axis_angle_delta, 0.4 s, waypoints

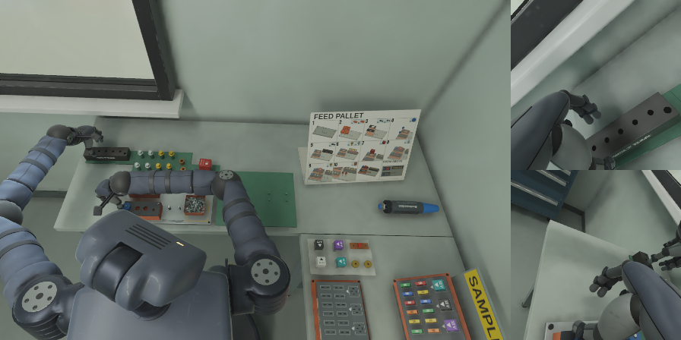R 466 247 61, -1 0 -100, 55 84 -1, 47, tips 24 14 125, 23 76 126, 6 77 125, -10 40 66, -21 39 60. L 721 347 67, 0 0 -100, -100 10 0, 57, tips 15 -11 124, 24 -83 125, 6 -83 125, -10 -40 66, -21 -39 60. Camera -82 -152 1062, 54 -10 -84, -11 -99 5

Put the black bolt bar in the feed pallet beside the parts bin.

right position: 0.8 -2.8 -0.1; rotation: 0.25 -0.91 -0.33 0.3; gripper: 4.1; thumb: -1.0 0.6 -0.1; index: 0.0 0.1 0.0; middle: 0.0 0.0 0.0; ring: 0.0 0.0 0.0; little: 0.0 0.0 0.0
left position: 0.1 -0.1 0.0; rotation: 0.56 0.67 -0.49 0.1; gripper: 5.7; thumb: 0.0 0.0 0.0; index: 0.0 0.0 0.0; middle: -0.1 0.0 0.0; ring: 0.0 0.0 0.0; little: 0.0 0.0 0.0
